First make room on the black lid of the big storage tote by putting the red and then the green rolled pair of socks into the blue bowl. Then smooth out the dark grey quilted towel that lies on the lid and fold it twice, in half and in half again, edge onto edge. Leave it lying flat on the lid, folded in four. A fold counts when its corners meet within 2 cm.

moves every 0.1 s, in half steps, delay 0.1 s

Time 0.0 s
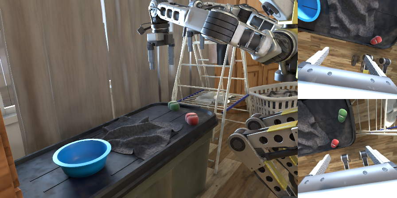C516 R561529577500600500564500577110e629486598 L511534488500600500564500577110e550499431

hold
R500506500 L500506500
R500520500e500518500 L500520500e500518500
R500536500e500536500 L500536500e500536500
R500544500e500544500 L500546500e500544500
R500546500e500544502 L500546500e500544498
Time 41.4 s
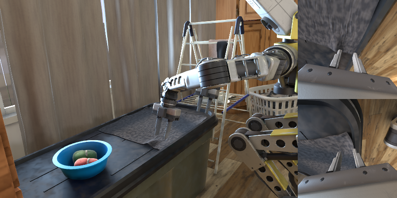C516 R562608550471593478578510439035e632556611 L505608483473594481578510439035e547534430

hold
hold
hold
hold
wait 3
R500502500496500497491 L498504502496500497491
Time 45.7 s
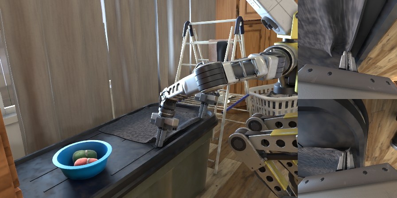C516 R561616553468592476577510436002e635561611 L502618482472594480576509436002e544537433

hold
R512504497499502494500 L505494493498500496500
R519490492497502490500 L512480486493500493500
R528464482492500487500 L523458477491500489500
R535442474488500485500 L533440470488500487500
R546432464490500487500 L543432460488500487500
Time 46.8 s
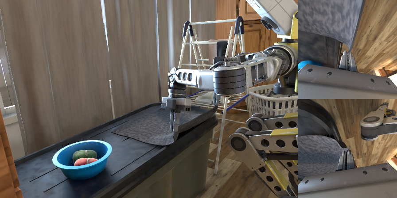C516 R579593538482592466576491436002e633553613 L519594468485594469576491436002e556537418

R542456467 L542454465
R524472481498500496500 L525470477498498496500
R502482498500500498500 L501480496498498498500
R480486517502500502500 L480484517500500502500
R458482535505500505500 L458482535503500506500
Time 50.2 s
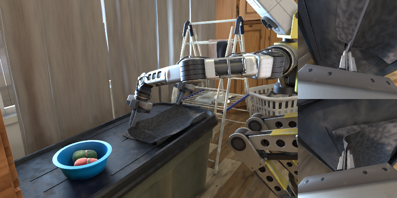C516 R533603578459590486574524438002e625552605 L473603507461591489574524438002e535535457

R497530523502502502500 L498530532502502502500
R491530523 L492530531500502502500
R488524520502500502500 L489524524e494506535
R490516513 L490516515
R491510509500500502517 L491508509502500502517
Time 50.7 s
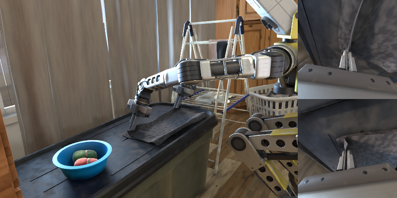C516 R531610584458590487573526437002e625556604 L471610515460591489573525437002e534537465

R491504507 L491504507
R493500505500500500516 L493500507500500500516
R493496505 L493498505
R493496505 L493498505
hold
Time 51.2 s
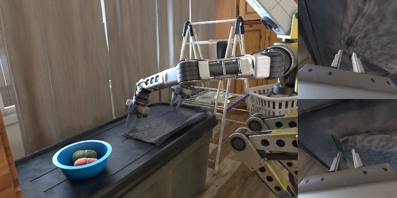C516 R529610586457590487573526437030e624556602 L469611516460591490573526437030e534538468

R498500502 L500500502
hold
hold
R504484498500500500507 L500486498500500500506
R510468497500500500510 L503470496502496500507
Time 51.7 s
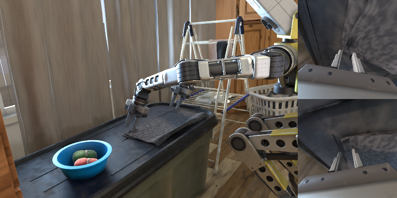C516 R528610586457590487573526437034e623556602 L469610517460591490573525437031e534538469

R528454495500500498500 L507462493510486497500
R549450492499500494504 L511466489517476494500
R575454491499500490500 L516482482525464491500
R595464488499500488503 L518498480533452488500
R603470487499502488500 L518506480535446488500
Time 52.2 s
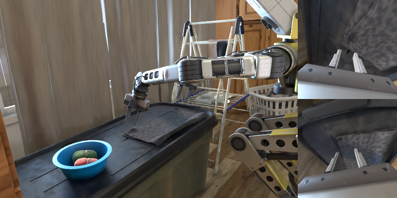C516 R542598584461591487574522437047e630551611 L472603513466594496587529460037e534536462

R605470487498502486504 L518506480537446487503
R607472487498500486500 L518508480536446485500e510502452
R607472487498500486504 L516506480536446485500
R605472489498500486500 L514504482537446487500
R605470487498500486503 L516506480537446487500
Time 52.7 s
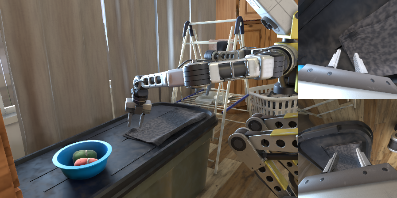C516 R570590580471595487575514436055e646546623 L476605508476596515596521519040e537537450

R607470487496500486500 L516506480537446487500
R605470487496500486500 L514504480537448487500
R601470488498500486500 L512504480535450488500
R593474489498500486500 L510504483533452488500
R571480491499500490500 L508504487525464491500
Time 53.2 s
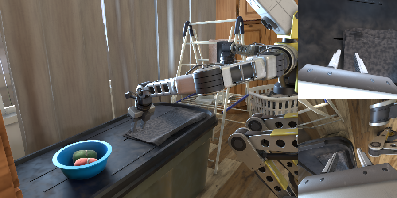C516 R599581577482597485576504435058e662542629 L480606502474590535575496567040e543540435

R548488494499500492503 L505502491515478494500
R524494497 L501500496508490497500
hold
L502500500500500500500
hold
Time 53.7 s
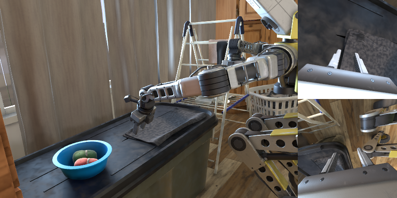C516 R607579576486598484576500435061e668540631 L481606501472587540563485576040e546540430

L500500500
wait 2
L493512507500498500500
L485526512
L484542514500496500500
L484546516500496500500e480508533
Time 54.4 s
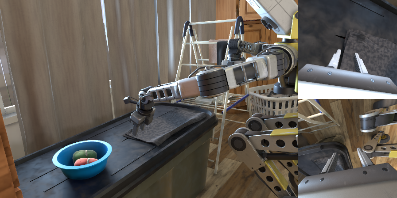C516 R607579576487598484576500435061e668540631 L479609502472587540563485577040e545541433

L489538509
L492522503500498500500
L498512500500498500500
L500506500
hold
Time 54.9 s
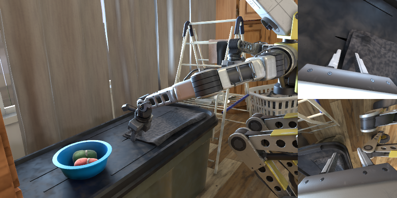C516 R607579576487598484576500435061e668540631 L477617504471587539561485578040e542542438

hold
L500506500500500500460
hold
hold
hold
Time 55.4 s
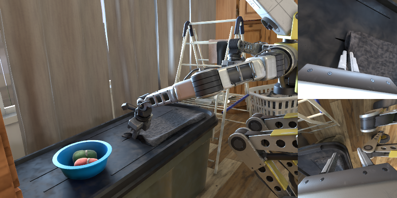C516 R608579576486598484576500435061e668540631 L476615505470586540561485578007e542542437

hold
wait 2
L508510497494502497500
L510504501490502499500
L513492506486500500500
L515482508484500500500
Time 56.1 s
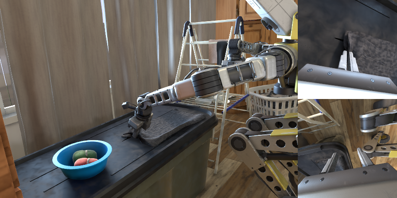C516 R607579576487598484576500435061e668541631 L477615505470587539561487578005e542542437

L513472510484500502500
L512466513484500502500
L507472511488500501500
L505482507494500501500
hold
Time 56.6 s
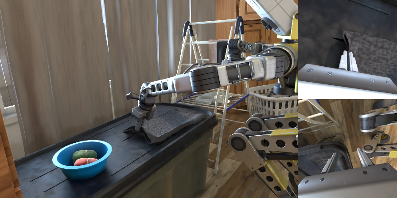C516 R607579576487598484576500435061e668540631 L480608508469591526561498579004e541539439

hold
L500500500498500500500
hold
hold
hold
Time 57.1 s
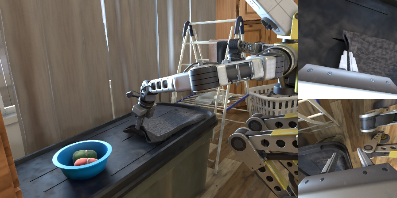C516 R607579576487598484576500435061e668540631 L480607508468592525561500579004e541538440

L507490507500498498500
L516478518497496494500
L528462533493490491500
L538452544493486489500
L547450553493486489500
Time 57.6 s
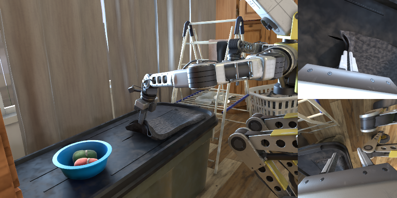C516 R607579576487598484576500435061e668540631 L485600514472594520557499582004e540537442

L554458560493486491500e484478546
L559468567495488493500e484480550
L559480569497490492500e486482552
L561490571497492494500
L563498573
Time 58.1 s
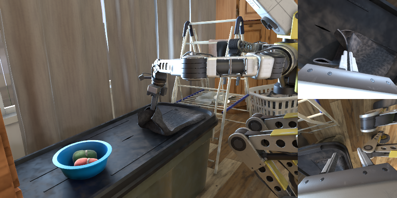C516 R607579576487598484576500435061e668540631 L500591531477597512547500588004e536532455

L563504573
L563508573502500500500
L563514573502504502500e497496557
L561522571504506503500
L559526569505508505500
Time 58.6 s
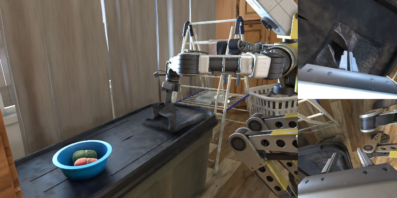C516 R607579576487598484576500435061e668540631 L518594551476596513548500588004e534531471

L559532567505512507500
L556534566505514509500
L552534560507514507500
L540524545507512505500e507510537
L526516529505508505500e505504524
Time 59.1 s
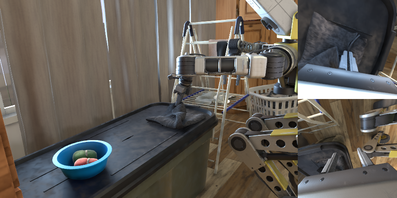C516 R607579576487598484576500435061e668540631 L533602569472594521558499582004e535535487

L512508515e504498514
Re500496500 L502504504500502500500e500498504
L500498500e500498500
Le500500500
hold
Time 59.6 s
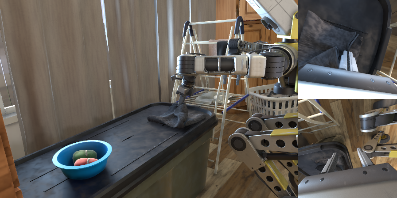C516 R607579576487598484576500435061e668540631 L536604571471593523560500580004e536535491

hold
L495488495500502500500
L488478487
L479462476500502498500
L474452469498502496500
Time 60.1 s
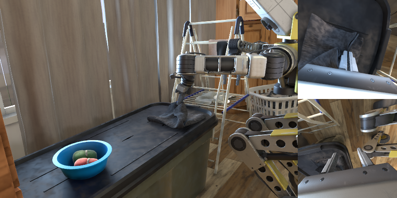C516 R607579576487598484576500435061e668540631 L534600569471593523560500580004e536534489

L469444463498502496500
L465444460498502496500
L460446457498502496500
L460450455496502497500
L460454455e501480460
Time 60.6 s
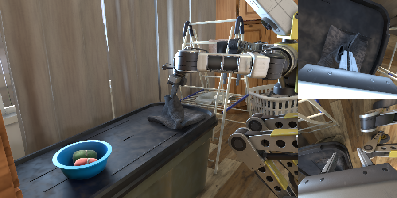C516 R607579576487598484576500435061e668540631 L524585559475594521562499579004e534528476

L462460456498500498500e503480459
L470470465
L481482478
L491490491
hold
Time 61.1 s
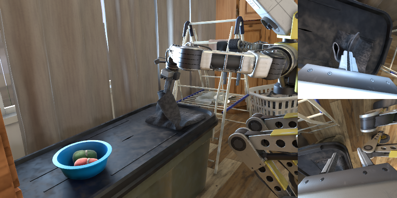C516 R607579576487598484576500435061e668540631 L516577549476595520562499579004e535525467

hold
hold
hold
hold
hold
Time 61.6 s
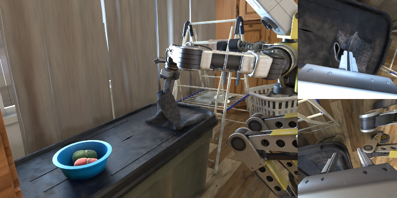C516 R607579576487598484576500435061e668540631 L516577550476595520562499579004e535525467

L500500502
hold
hold
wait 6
L507510507
L516520516500498500500
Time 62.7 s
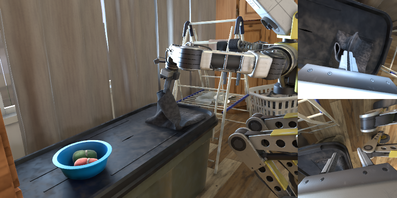C516 R607579576487598484576500435061e668540631 L516577550476595520562499579004e535525467

L525534527500498502500
L535546536502498504500
L540554543502498504500
L542556547500498504500
L542554547499500506500
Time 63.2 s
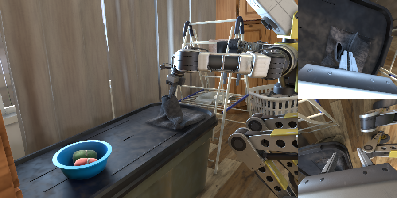C516 R607579576487598484576500435061e668540631 L524587558473594520560500580004e534528475

L542552547497502508500e508512566
L542550545495502509500
L538546544493504509500
L533540538491506509500
L528532533489506511500
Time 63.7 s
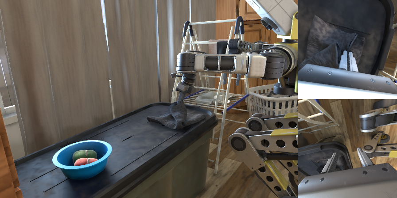C516 R607579576487598484576500435061e668540631 L535602571467593516560508579004e537533493

L519524522491506509500
L512514513495504505500
L507506507
hold
L500500500
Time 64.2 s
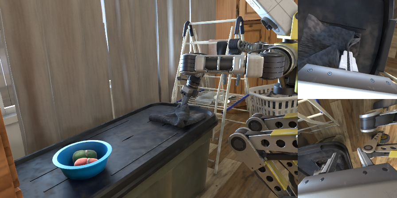C516 R607579576487598484576500435061e668540631 L540607576461591512563516576004e541536504

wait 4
L500500500498500502500
L500500500501502506500
L500502502505502509500
L498504502510504517500
L500508504511504523500
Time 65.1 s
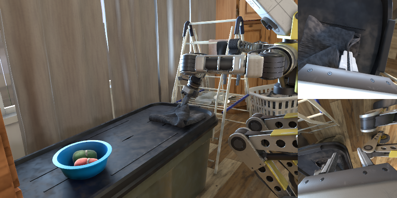C516 R607579576487598484576500435061e668540631 L540607576458590514562518576004e541536504

L503512506511504521500e503502508
L505514505508504517500e506502513
L502514504505502511500
L502512502501502506500
hold
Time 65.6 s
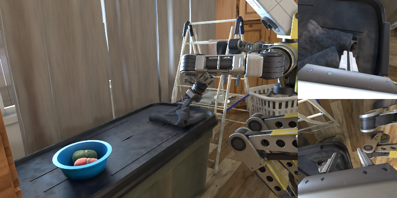C516 R607579576487598484576500435061e668540631 L541610578444580523561521576004e542537506

L500502500500500502500
hold
hold
hold
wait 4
L496492499498500498500
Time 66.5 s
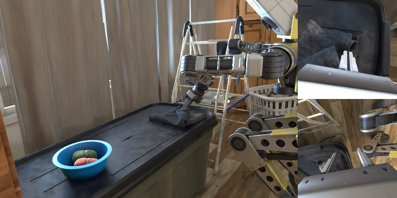C516 R607579576487598484576500435061e668540631 L541611578443579523561522576004e542538506

L492482499498500496500
L486474504498500496500
L483476508498500496500
L481492512498498498500
L482510514
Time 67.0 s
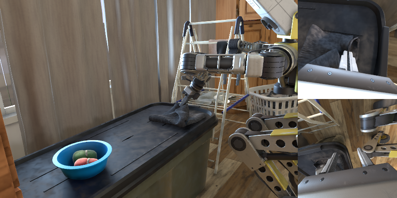C516 R607579576487598484576500435061e668540631 L538606579445581521561522576004e541535505

L493524511
L506528503
L515522494
L519514490
L519512490
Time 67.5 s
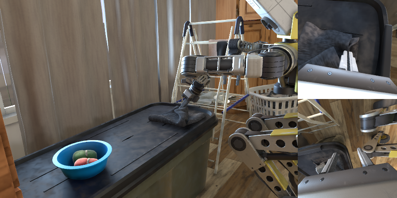C516 R607579576487598484576500435061e668540631 L538612580445581521561522576004e543539507

L515510492
hold
hold
hold
L506502501500500498516e503494506
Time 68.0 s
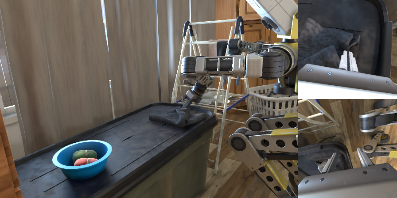C516 R607579576487598484576500435061e668540631 L540612578444580521561522576004e543540507

L509498505500500498526
L509496507
L507492509500500498506
L507484507500504496500
L504474501501506492505
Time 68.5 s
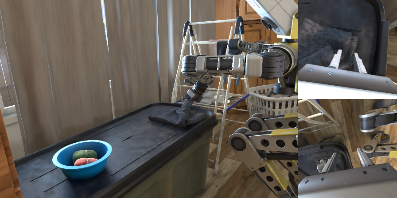C516 R607579576487598484576500435061e668540631 L543611580446581521562522576036e543538509

L506458499504510483500
L508446497503516477503
L499448490497524478500
L486458482494532481500
L471470473490538481500e483480444
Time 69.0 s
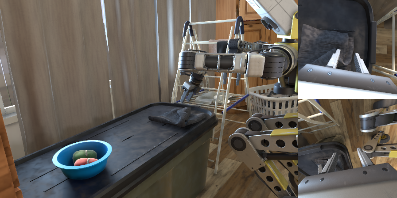C516 R607579576487598484576500435061e668540631 L543599578464589528576510564044e539532499

L462480466484542484505e488482449
L459484463482544486500
L459486461484544488500
L459484463484542488500
L463488464484540488500
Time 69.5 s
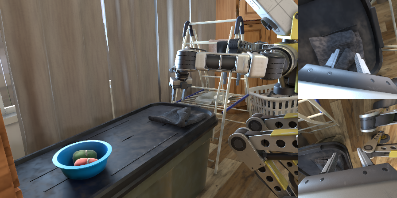C516 R607579576487598484576500435061e668540631 L532593569488596524596504529049e535529485

L473490473489530491500
L482494482491520495500
hold
L498500498
L500500500500500500500
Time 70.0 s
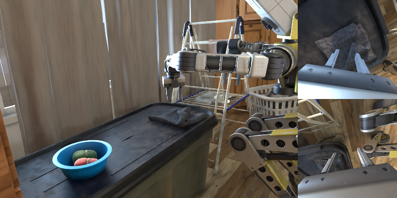C516 R607579576487598484576500435061e668540631 L527591564499598517600500509049e535530483

hold
L500502500500500500495
L502510502502504498500
L507518505503510494493
L513532508507516489500
L520544512508522485500
L518552512508524483500e501534506
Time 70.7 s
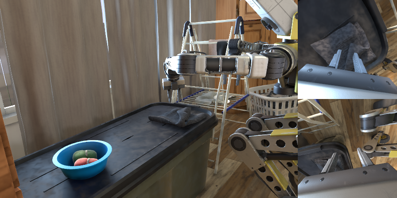C516 R607579576487598484576500435061e668540631 L529596565505598520600495501037e535533483

L515554510508522485500e501532512
L511552507505514491500
L507546505503506496500
L504534501
L500522500
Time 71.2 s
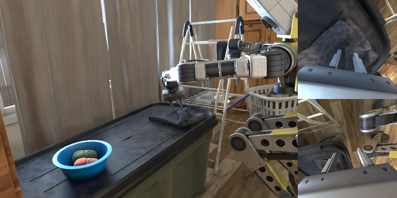C516 R607579576487598484576500435061e668539631 L532610567520595523597484485037e535542485

L500510500
L500504500500500500497
L500500500500500500490
L500500500500500500490
L498500500500500500490
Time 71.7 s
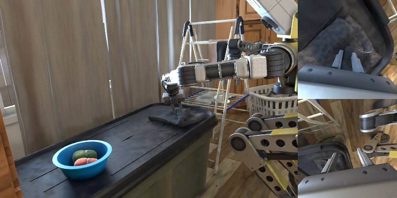C516 R607579576487598484576500435061e668539631 L533613567520595524597483485027e535544485

L498502500500500500490
L500502500500500500491
L500500500500500500492
L500500500500500500495
hold
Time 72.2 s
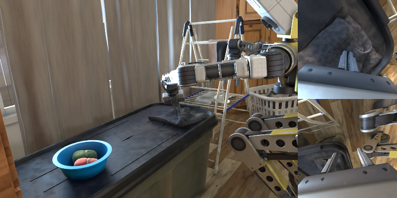C516 R607579576487598484576500435061e668539631 L532613567520595524597483485006e535544485

hold
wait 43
L500490500
L500480500500500500526
L500480500
L500488500500500502535
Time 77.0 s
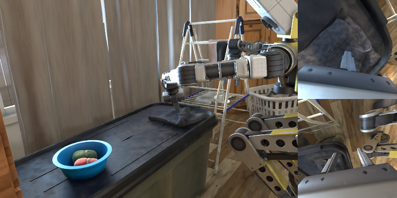C516 R607579576487598484576500435061e668539631 L532610567520595524597483485003e535543485

L500494500
L498498500
L498504500
L500510500
L500518500
